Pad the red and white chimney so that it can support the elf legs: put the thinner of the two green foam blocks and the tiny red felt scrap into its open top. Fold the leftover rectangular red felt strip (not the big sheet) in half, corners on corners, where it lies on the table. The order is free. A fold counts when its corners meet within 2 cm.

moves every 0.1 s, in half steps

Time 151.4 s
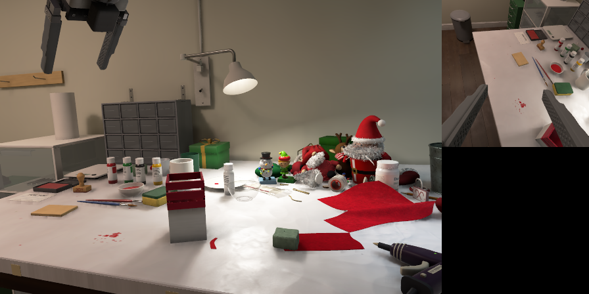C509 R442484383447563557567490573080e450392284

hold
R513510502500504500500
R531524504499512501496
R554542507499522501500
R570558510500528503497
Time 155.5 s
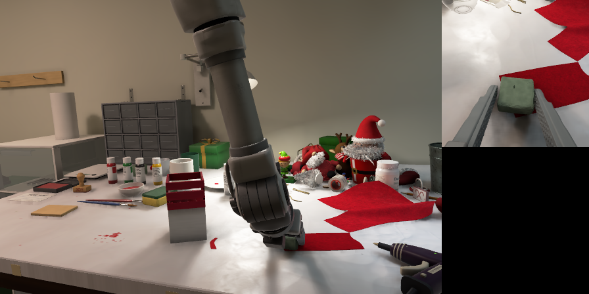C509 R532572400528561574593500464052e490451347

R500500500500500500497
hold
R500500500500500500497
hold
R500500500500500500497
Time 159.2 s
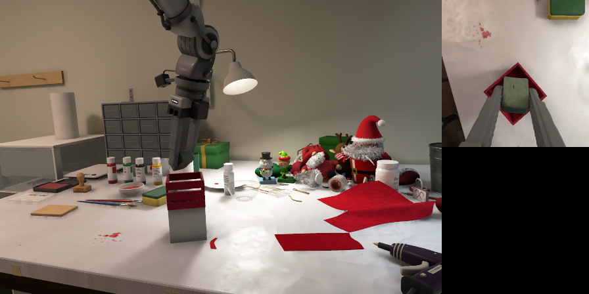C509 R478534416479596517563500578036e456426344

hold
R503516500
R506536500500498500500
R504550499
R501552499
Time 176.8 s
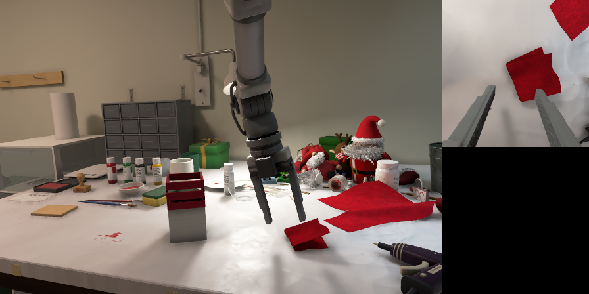C509 R532563401522597500588480457057e503448335

R500500500508536509500
R499502501507536507500
R499502501507536507497
R500502500507536507500
R500502497507536507500
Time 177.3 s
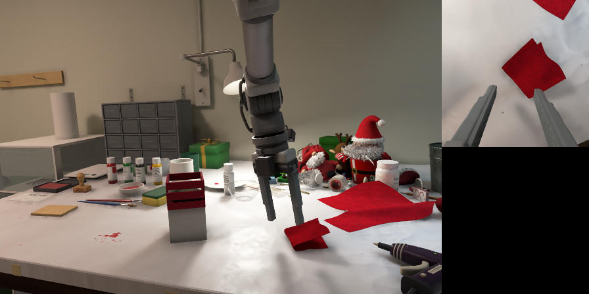C509 R532563401516599500570489430054e505449334

R500502500506536506500
R500502500504536507497
R500502500504536507500
R501502499504536507500
R500500500504536507500
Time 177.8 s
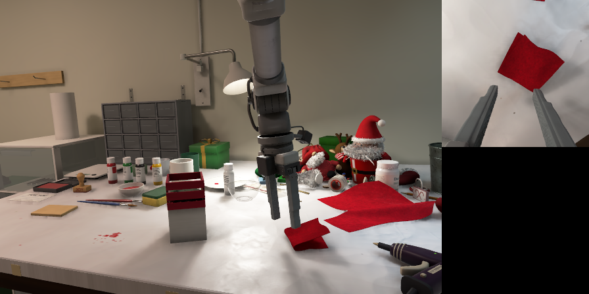C509 R532564401509600500544496410051e506451334

R500500500504536507497
R500502500503536509500e511510495
R500502500501536507500e517516492
R500502500501536507500
R500502500501534507500e513514493
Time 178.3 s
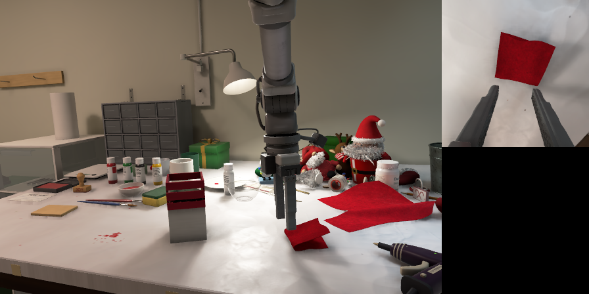C509 R532564401503600500516499401048e509453333

R499500501500528506500
R500502500500520503497e510510493
R499502499500510503500
hold
hold
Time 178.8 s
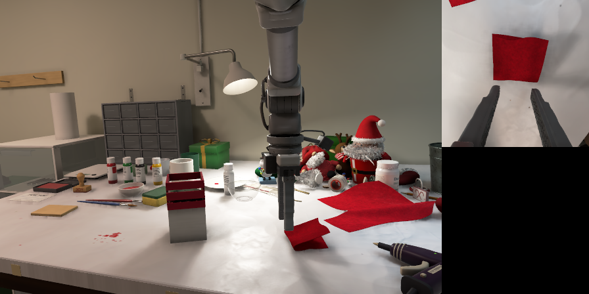C509 R532564401500600500500500400045e511456331

hold
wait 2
R508516500500498500500
R516532499500496500500
R514542498500496500500
R509538497
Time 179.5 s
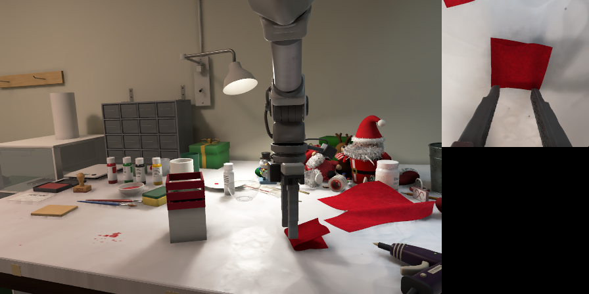C509 R534569401500600500502500400045e512460332

R504532499
R503526500
R500518500
hold
hold
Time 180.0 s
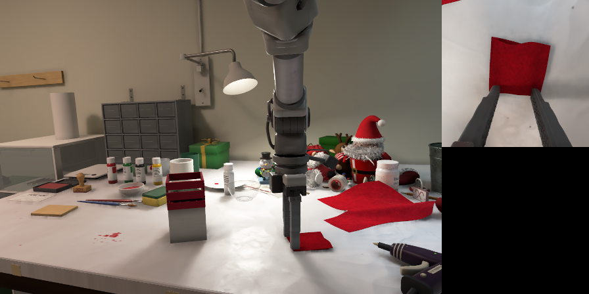C509 R535574401500600500503500400045e512464333

R499490499
R500468500500500497511
R503444500500500486500
R506434500501500477517
R506434500501500472500
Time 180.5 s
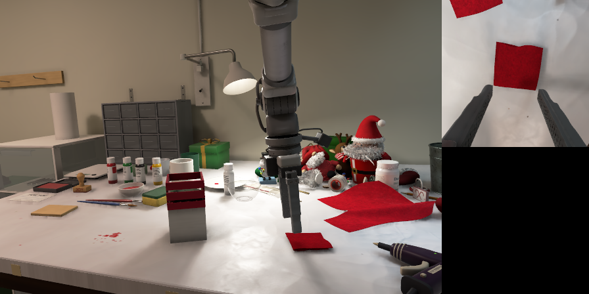C509 R535563401511599501503500400066e509454332

R508444500501500469510
R506450500501500469500
R506454500499500470504
R506462500499500476500
R504474502500500483500
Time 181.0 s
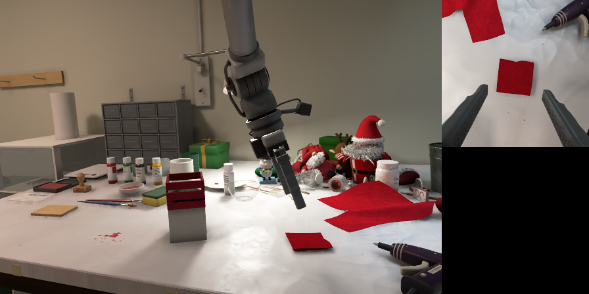C509 R537551401535594501503500400080e497439335

R503488500
R500496500500500497500
hold
hold
hold
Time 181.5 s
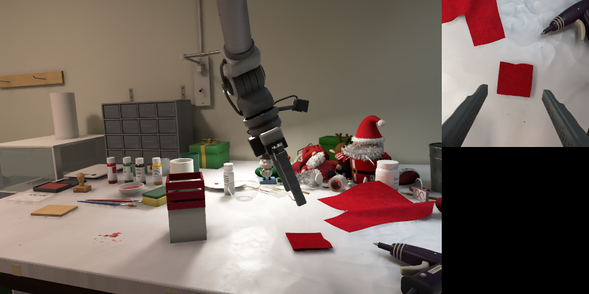C509 R537550401537593501503500400080e495438335

hold
hold
hold
hold
hold
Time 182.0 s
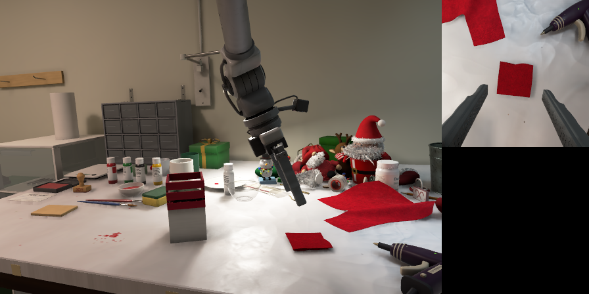C509 R537550401537593501503500400080e495438335

done
